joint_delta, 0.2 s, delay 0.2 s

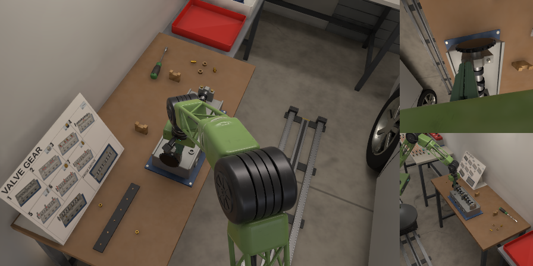R joints 14 32 96 0 52 -144, 835 -193 149, 0 0 -100, 77 64 0, 0. Torso joints 548. Base. Camera 287 197 1205, 45 -38 -81, -53 -84 11

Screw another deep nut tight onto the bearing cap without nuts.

R500502502500496278500 B500500500
